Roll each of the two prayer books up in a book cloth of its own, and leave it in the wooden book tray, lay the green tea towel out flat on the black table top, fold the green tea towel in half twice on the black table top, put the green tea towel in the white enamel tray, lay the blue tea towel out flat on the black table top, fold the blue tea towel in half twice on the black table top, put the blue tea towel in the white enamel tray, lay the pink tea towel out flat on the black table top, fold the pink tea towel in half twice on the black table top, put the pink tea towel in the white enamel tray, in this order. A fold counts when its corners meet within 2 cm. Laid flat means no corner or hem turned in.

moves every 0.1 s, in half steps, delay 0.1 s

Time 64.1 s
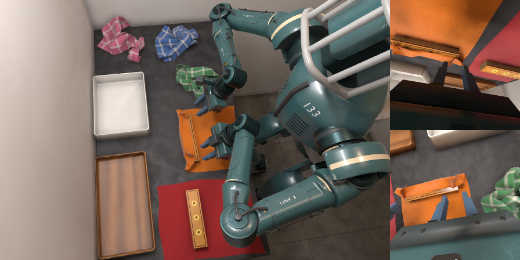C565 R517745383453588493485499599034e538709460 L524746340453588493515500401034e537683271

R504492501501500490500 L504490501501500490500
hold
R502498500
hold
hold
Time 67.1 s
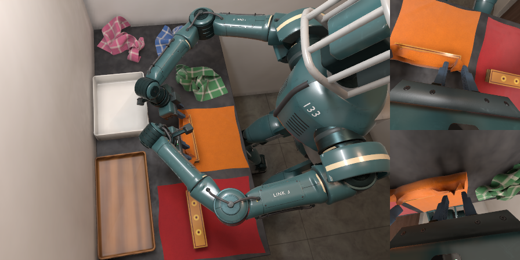C565 R503748381555583509485500599031e519693435 L510750341555583508515500401031e534693285

R498510500501500494500e496498488 L500510500501500492500
R502512500499500496500e499500496 L502512500
R506514501 L506514499
R510518503 L510518501
R512518502 L512518502
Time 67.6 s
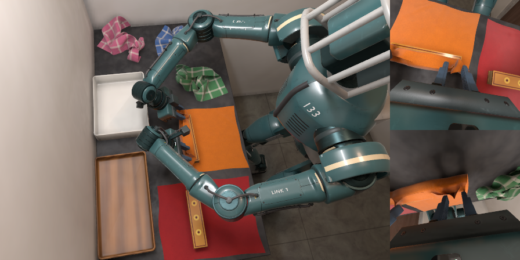C565 R504751381557582509485500599031e519694434 L511753341557582509515500401031e535695286

R512514502 L510516503
R510510501 L508510501
L504504499
R500502500500500500497
R500500500500500500508
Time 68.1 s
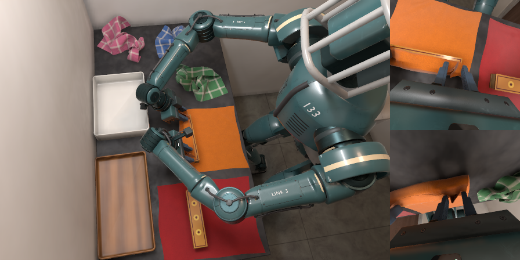C565 R506754381557582509485500599029e519695435 L513755341557582509515500401031e535696285

R500500500500500500490 L500500500500500500469
R500500500500500500490
R500500500500500500490
R500500500500500500490
R500500500500500500490
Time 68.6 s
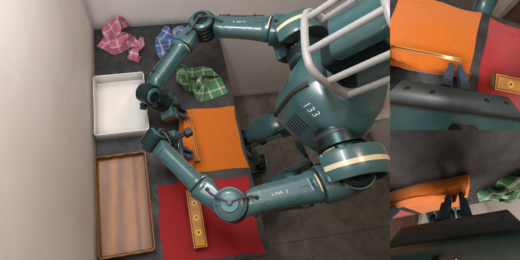C565 R506754381557582509485500599008e519695435 L513755341557582509515500401002e535696285

R500500500500500500495
hold
hold
hold
L500500500
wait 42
R500498500499500506500 L500498500499500506500
R502496502498500512500 L502496500498500512500
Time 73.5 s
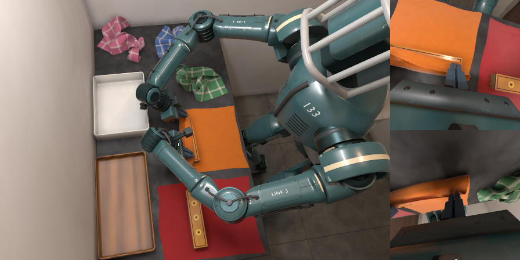C565 R506754381556582509485500599002e519695436 L513755342556582509515500401002e535696285

R504494501498500518500 L504494499497500519500
R504492499497500523500 L504492499497500523500
R504492499495500525500 L504492501497500525500
R504492501496500527500 L504492501496500527500
R506492501496500529500 L504492501496500529500
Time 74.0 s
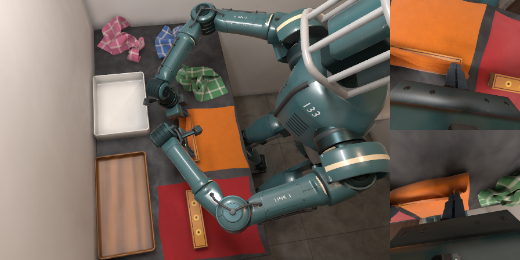C565 R507752381539592506485500599002e522692444 L514754342539592506515500401002e536692277

R506492501496500529500 L504492501496500529500
R506494501496500527500 L504494501496500529500
R506496501496500527500 L504496501496500527500
R506500501495500525500e511488525 L506498501498500527500
R506500501497500525500 L506500499498500527500
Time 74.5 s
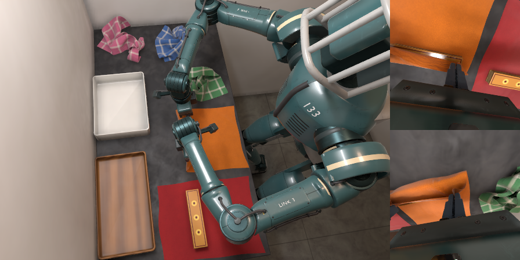C565 R509751382513599502485500599002e525689452 L516752342513599502515500401002e538688272

R508500501497500525500 L506500501495500525500
R508500501495500525500 L506500501495500525500
R508502503495500525500 L508500503495500525500
R508502501497500525500 L508500501498500527500
R508502501497500525500 L508500501498500527500
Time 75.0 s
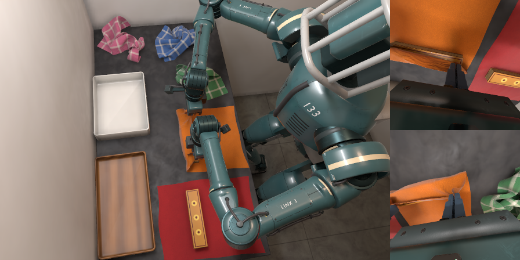C565 R511751382487599498485500599002e528689457 L518752342486599498515500401002e538686270

R508500501496500527500 L508500501497498525500
R508500501496500527500 L508500503495498525500
R508500501497500525500 L508500503495500525500
R508502501497500525500 L508502501495500525500
R508504501495500525495 L508504501495500525500
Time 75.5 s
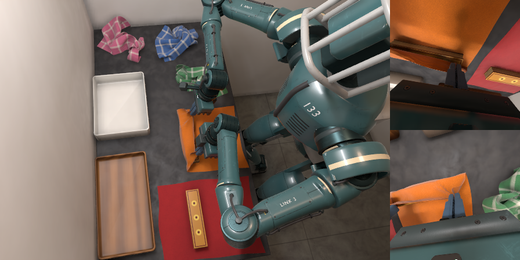C565 R513751382465594495485500599002e530692459 L520752343465594495515500401002e537686272

R510504503496500527500 L508504503496500527500
R508506503496500527500e506516501 L508504503496500529500
R508506501496500527500e504516497 L508506501496500527500
R508506501498500527500 L510508501496500527500
R508506499497500525500 L508506501497500525500
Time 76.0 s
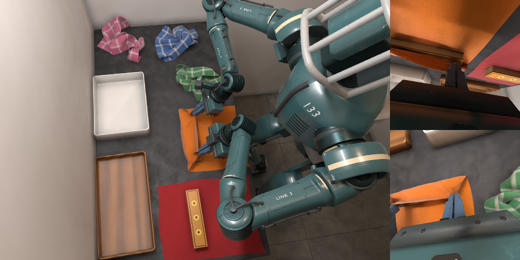C565 R515752383443582492485500599002e532697460 L522754343443582491515500401002e536689278

R508506499497500523500 L508506503499500520500e492502531
R506504499496500517500 L506504501498500516500e490490534
R504502501498500512500 L504502501498500512500
R502502502 L502502502499500506500e496496517
Le497494508
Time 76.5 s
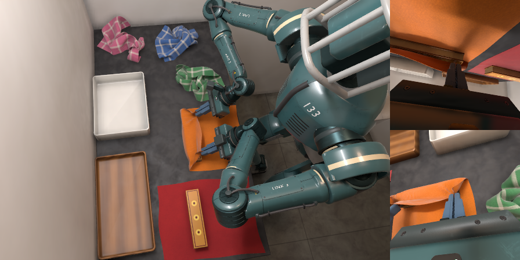C565 R517754383430571490486500599002e533702459 L524755343430571490515501401002e534689285

R500500500500500500500
hold
hold
R498502500 L499502496
R496504503500498500500 L499504494500500498500
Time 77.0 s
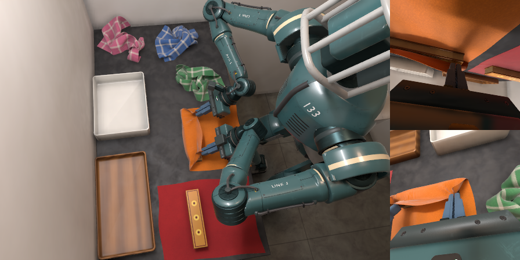C565 R516754383430571490486500599002e533702459 L524755343430571490515500401002e534688285

R496504503500498498500 L497504492
R499504504500500498510 L499504492500500498510
R499504506500500498507 L501504492499500496507
R499504506502500498517 L501504492499500496514
R501502504502500498500 L501502494
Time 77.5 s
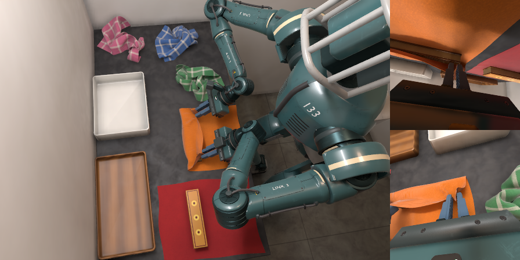C565 R516755384432572490485500599012e534701461 L523756341432573490515500401014e534687282

R501502504499500496518 L503502494500500498521
R501502506499500496500 L503500494
R503500504501500496520 L503500494501500496504
R504498501501500494500 L503500495501500494500
R504496499501498490509 L506498497503500492500
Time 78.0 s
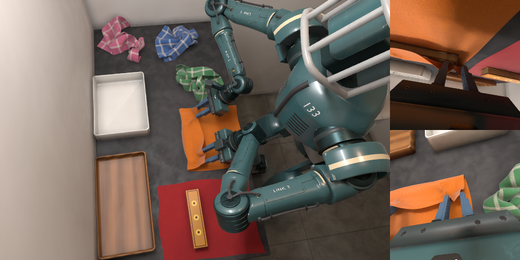C565 R517755385435576490485500599033e535700462 L525757339435575490515500401032e535687280

R506496501502498488500 L508496499502498488500
R510496501506498485500 L510496499504498485500
R512494500505498481500 L512494498504498485500
R512494500505496481500 L512494500504496485503
R514496502506496483500 L512496500504496485500
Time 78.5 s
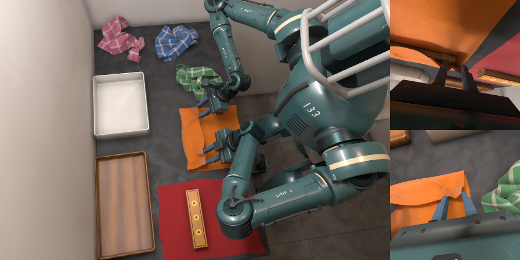C565 R519754385447584492482499598033e534696462 L527755339445583491517501402035e536685276

R514498500506496483500 L512498500506496485500
R512498500504494485500e494480497 L514498500506494487497
R512500500504492487500e496484499 L512500500505492489500
R512500502507490489500 L512500500507490489500
R512500500509488489500 L512500500509488489500
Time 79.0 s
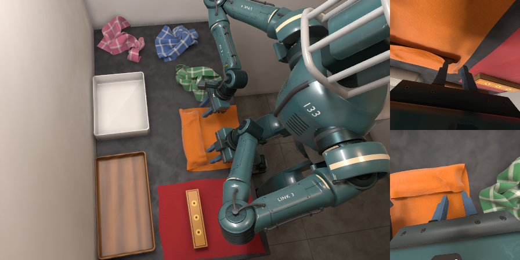C565 R523753385459591493475496597033e533693462 L531755339456589493524504403032e537685273

R512500500509486489500 L514500500509486489500
R512500500509484489500 L514500500509484491500
R514500500509480489500 L514500500509480491500
R514500500509478489500 L514500500511478488503
R514500502509476489500 L514500500511476488500
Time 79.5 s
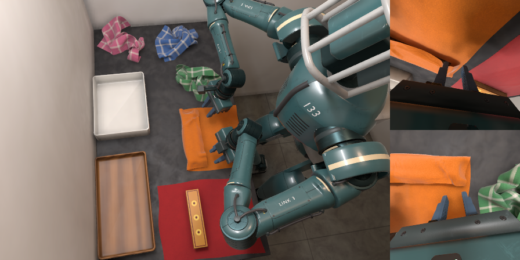C565 R527753385470595495459492591033e531690461 L535755340466594495541509409035e538688270

R514500502509474489500 L514500500511476490500
R514500500509472489500 L514500502511474490500
R514502500509472489500 L514500502511472490500
R514502500509470489500 L514502500509470491500
R514500500509470491500 L516500500509470489500
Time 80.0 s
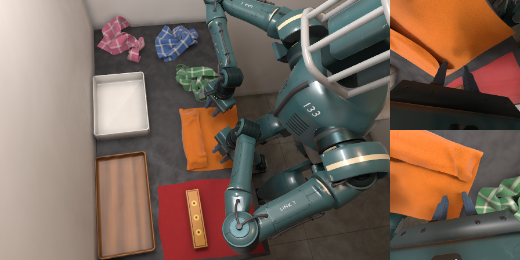C565 R531754386481598496435490576033e530688461 L539755340476597496563513424035e540692268

R514498500507470491500e493486495 L514500500509468491500
R514500502507468489500e494482497 L514500500509468491500
R514500502505468489500e497490496 L516500502507468491500
R516500500505468491500e495492497 L516500502507468491497
R516500500505468491500e495496497 L516500502507470491500
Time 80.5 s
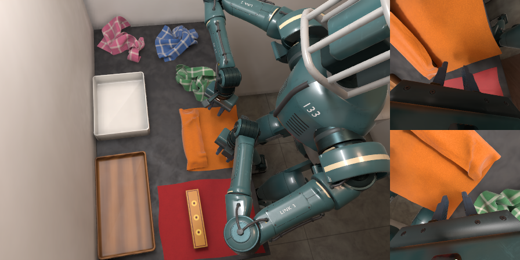C565 R535753386492600498414494550033e529685459 L543754340487599498586511450032e542696267

R514502500503468492500e497494496 L514500500507470491500
R514502502503470492500e498494498 L514502502505470491500
R514500502503470492500 L514500502503470494500
R516500500501470492500 L516500502503470494500
R514500500501472494500 L516500502503472494500
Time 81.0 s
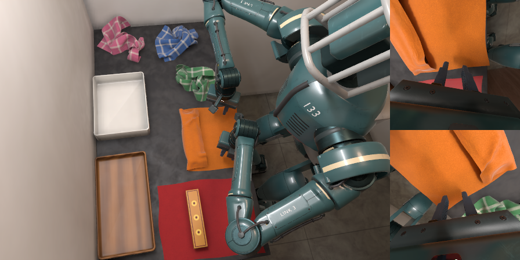C565 R539754386499600499403499525033e528683459 L547754341494600499596506474032e543700266

R514500500501474494500 L514500500503474494500
R514500500501476494497 L514500500503476495500
R516500500499478496500 L512500502501476496500
R516500502499480496500 L512500502501478496500
R514502502499482496500 L514500502501482496500
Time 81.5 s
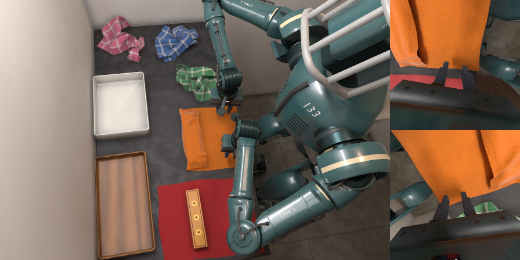C565 R543754386504600500400504502030e528683458 L551754341499600500600501499032e545703266

R514502500499484496500 L514500500500484498500
R514502500500486498500 L512500502500488498500
R514502500500488500500 L512502502500490498497
R514504500500492500500 L512504502500492500497
R514506502500494500500 L512508502500494500500
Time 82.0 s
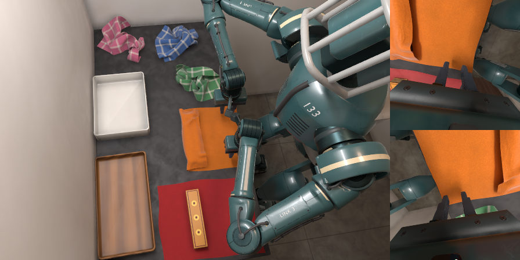C565 R547754386505600500401505491030e527684457 L554755342500600500600500508029e545705267

R516510502498494502500 L512512502500494500500
R516514502499494504500 L513516504500494500500
R516516500501496504500 L513520504502496500500
R512516500501496504500 L512520502502496500500
R510516499499496504500 L510516501500496500500
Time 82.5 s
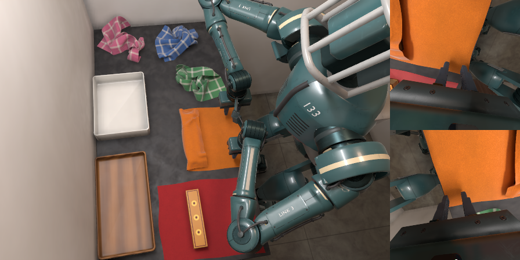C565 R551758386502600500401502486030e527687456 L558759342500600500599500513029e547709268

R506512499 L506512501
R502506500
hold
hold
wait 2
R500504500500500502500 L500504500
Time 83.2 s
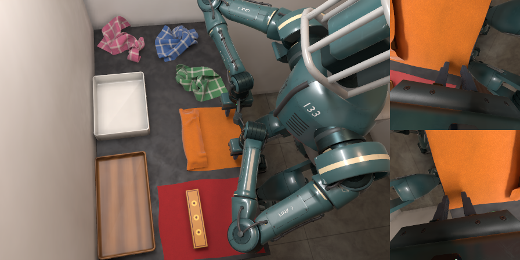C565 R551760386501600500401501485030e527689456 L559761343500600500599500514029e547710268

R502510500 L500510500500498500500
R502514500 L500516500
R500516500 L498520500
R500516500 L498520500
R502514500 L500516500
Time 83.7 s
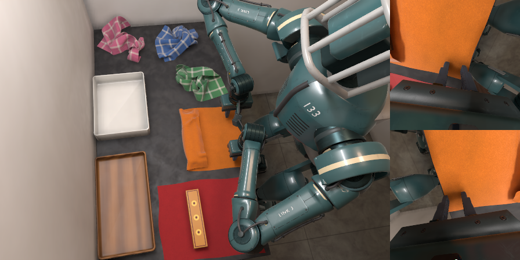C565 R552764386500600500401500485030e527691455 L558765343500600500599500515028e548711268

R502510500500500502500 L500512500
R500508500 L500510500
R500506500500498500497
L500506500
hold
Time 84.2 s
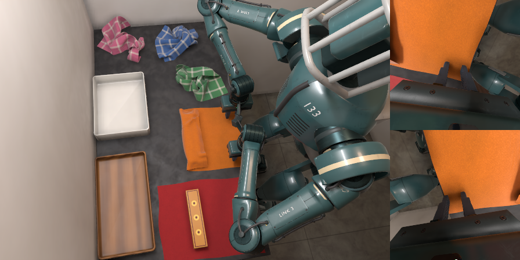C565 R552764386499600500401499484027e527692455 L558765343501600500599499515028e548712268

hold
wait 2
R498506500500502500495 L500506500498500502494
R496504501 L498504500
R494504501500500500490 L494504499500498500495
R492504499 L492504497500498500500
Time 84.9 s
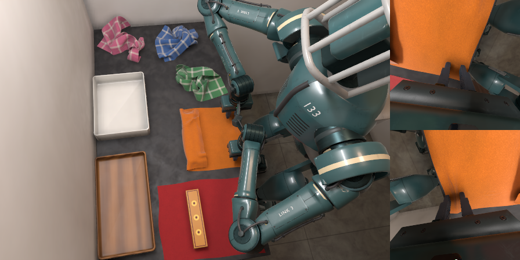C565 R552764386500600500401500485017e527692455 L558765343501600500599499515018e548712268

R494504499500500500495 L494504497500500502494
R494504499 L494504499
R492504501500500500494 L494506499498500500494
R490504501500500500494 L492506499498500500494
hold
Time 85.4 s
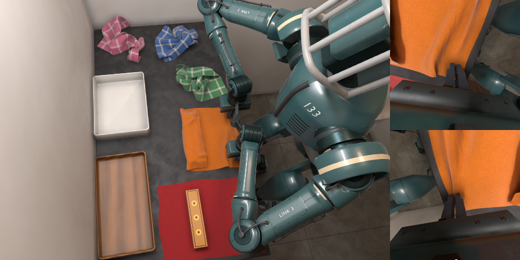C565 R550764386500600500401500484004e527691455 L557765343500600500599500515004e548711268

R496504501 L496504499500500500495
hold
hold
L498504498
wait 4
L498500498
L498496498498498502500
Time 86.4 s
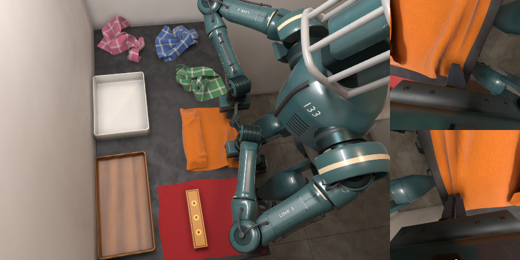C565 R550764386500600500401500484004e527691455 L556765342501600500599499515000e548711267

L498494500
R498504500 L498492500500500502510
hold
L496498499500500500527
L494498499
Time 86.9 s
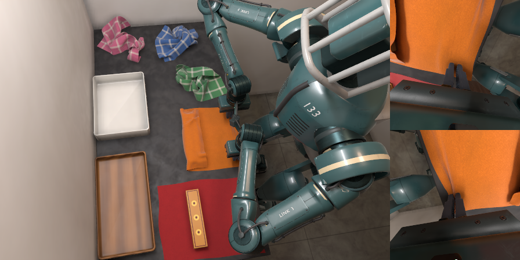C565 R550764386500600500401500484004e527691455 L556764342499600500599501515014e548710267

L494498499500500500521
L496500501
hold
L498502500
L500504500
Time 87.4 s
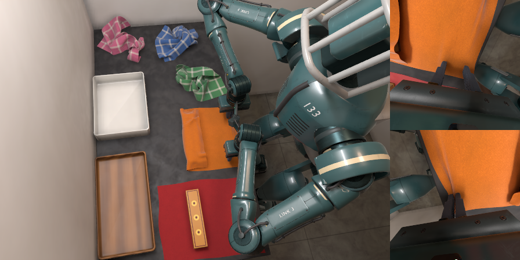C565 R550764386500600500401500484004e527691455 L555764342499600500599501515040e548710267

L500506500
hold
L500502500
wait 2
L500502500
L500504500
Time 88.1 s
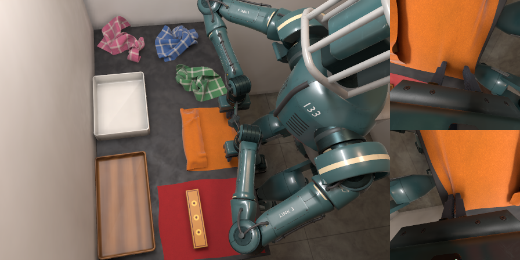C565 R550764386500600500401500484004e527691455 L555765342499600500599501515040e548710267

L500508500
L500508500500502498500
R498504500502500500495 L500510500
hold
R500504500 L500506500
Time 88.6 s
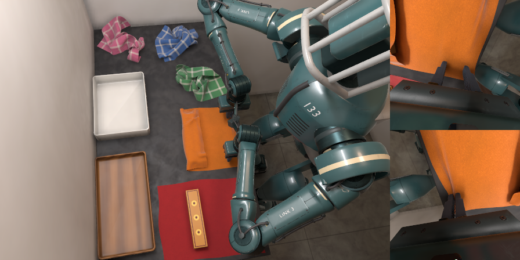C565 R550764386500600500401500484002e527691455 L555765342500600500599500515039e548710267

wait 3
L500504500
hold
hold
L502502500500500500497
L504498499
L506496501
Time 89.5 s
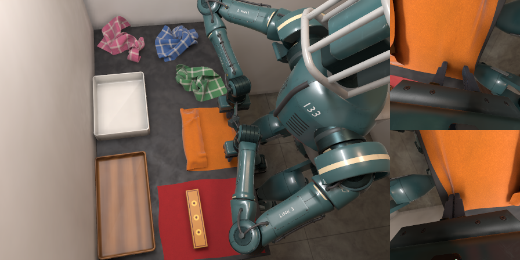C565 R550764386500600500401500484001e527691455 L555765342501600500599499515037e548711267

L508496501500500498497
L510498503
L512500502
L512502502
L508502501500500498500
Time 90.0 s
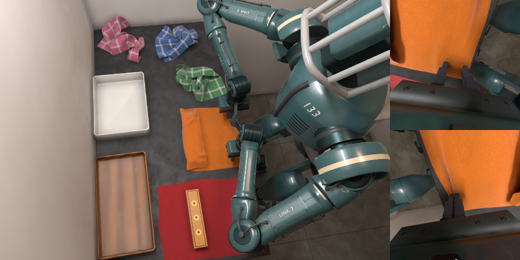C565 R550764386500600500401500484001e527691455 L558765343502600500599498515034e548711268

L504502501
hold
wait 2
L500502500
L500504500502500500500
L502508498
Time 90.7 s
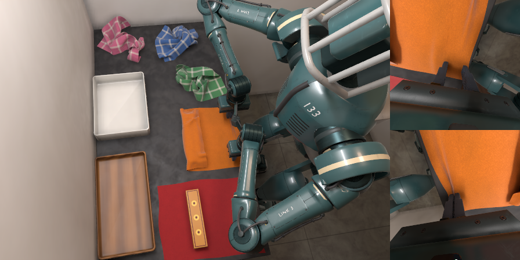C565 R550764386500600500401500484001e527691455 L559765343502600500599498515033e548712268

L502508498
hold
hold
hold
hold
L502506498
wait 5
L500506498500500500500
hold
hold
hold
L500506498498500498495
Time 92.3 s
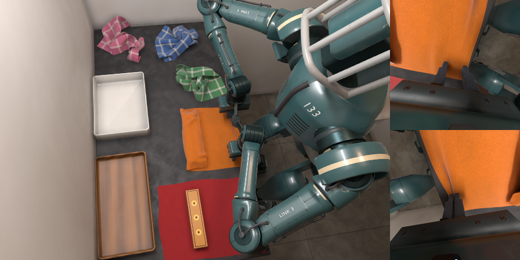C565 R550764386500600500401500484001e527691455 L559765343502600501599498515034e549712267

hold
L498506498500500500492
L496506499
L496506499500500500495
L496506499
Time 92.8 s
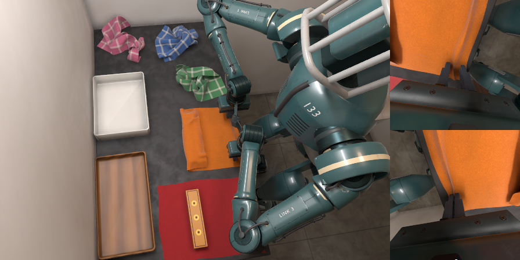C565 R550764386500600500401500484001e527691455 L558765343502600501599498514018e548712267

L496508499500498500494
L494506499
L496506499500500500493
L494506499500500500494
L494506499
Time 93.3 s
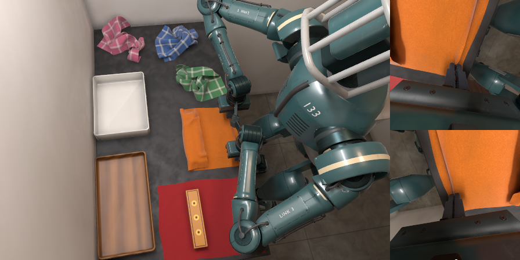C565 R550764386500600500401500484001e527691455 L557765343502600501599498515004e548711267

L496506499500500500495
hold
hold
hold
hold
R498502500498502500500 L498504498
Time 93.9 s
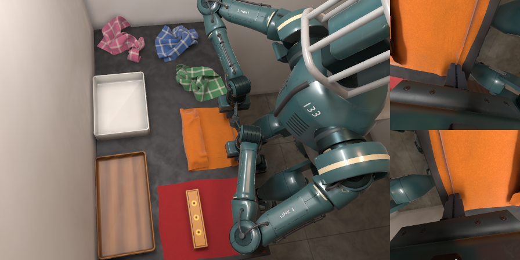C565 R550764386500600500401500484001e527691455 L557765343502600501599498515002e548711267

R498498500 L495500497498498502500
R496492501 L495496497
R494488501 L496490499498500502500
R492482499 L492482499
R490474499502502498500 L490476497
